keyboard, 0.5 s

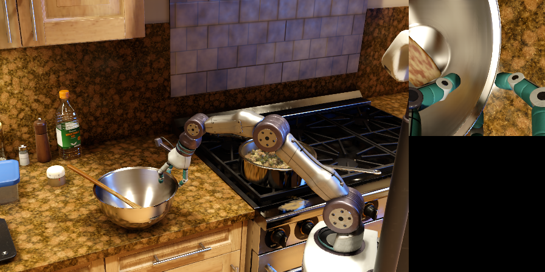R -103 761 1391, -41 90 18, 76 23 60, 42, tips 0 -26 123, 24 14 123, -26 15 123. Camera 869, 1 40 92, 100 -2 0

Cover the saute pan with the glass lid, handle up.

> x10 thumb 0 7 0 index -5 -3 0
